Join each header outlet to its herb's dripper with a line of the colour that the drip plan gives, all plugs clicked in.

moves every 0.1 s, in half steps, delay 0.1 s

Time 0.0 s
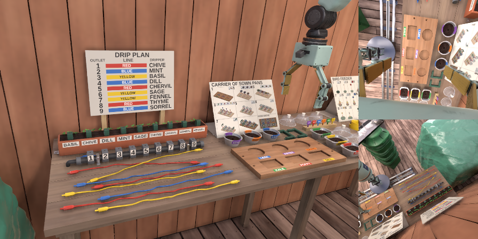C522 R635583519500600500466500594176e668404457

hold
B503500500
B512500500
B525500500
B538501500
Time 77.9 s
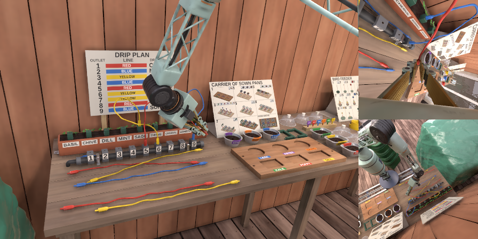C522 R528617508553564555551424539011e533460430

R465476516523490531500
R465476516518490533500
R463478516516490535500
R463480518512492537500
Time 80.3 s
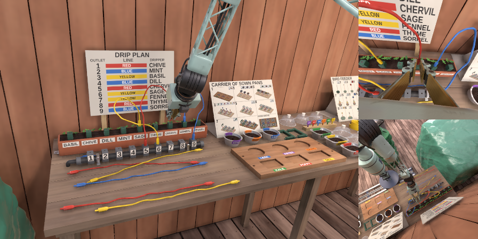C522 R497615537481569569596500526011e552449445

R500514496
R500516502502498502500
R498512508
R497508512
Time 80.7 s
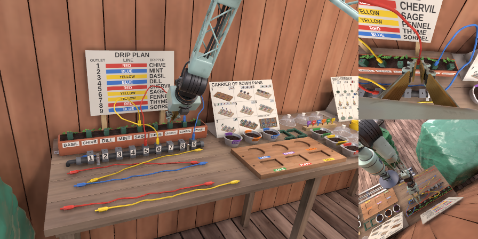C522 R497617537480569570596501527011e551451446

R498504510
R498504508
R498504504
R500508500
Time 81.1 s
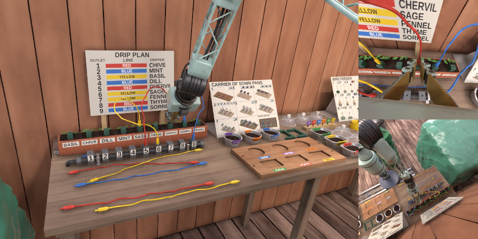C522 R496618539480569570596501527011e551453447

R500516496
R500526496
R500532496
R500528498
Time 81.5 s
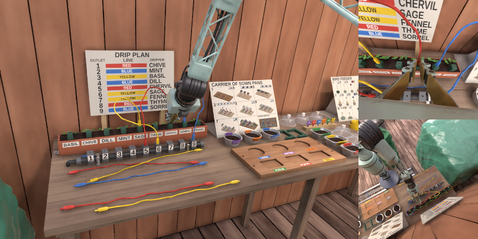C522 R496620539479568571596501527011e550455448

hold
R500508498
R500500498
R500498500
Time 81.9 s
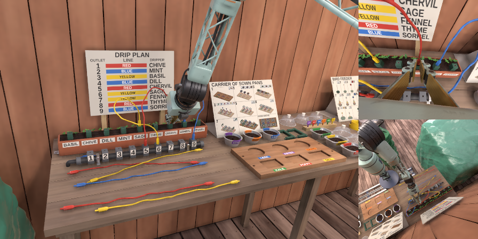C522 R496621539480567571596501527011e549456448

hold
R500498498
hold
R500498500500502500512
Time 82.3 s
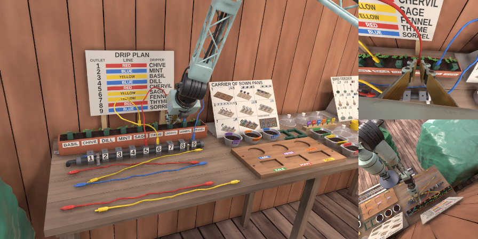C522 R496621539479568570596502527011e550455448

hold
hold
hold
R500498496
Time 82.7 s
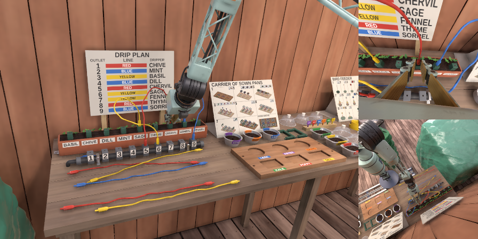C522 R496621539480568570596502526024e550455448

R505482482
R508462462
R505446442500502498500
R499444430498506494500
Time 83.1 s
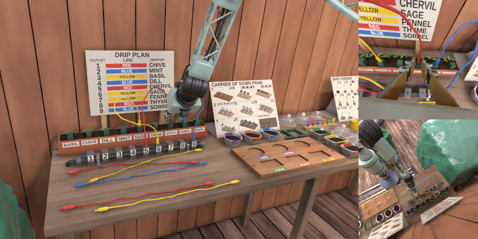C522 R497617535479568570596502527023e550451445

R491450429496514492500
R487458433496522492500
R481468437494526492500
R479478437490526494500
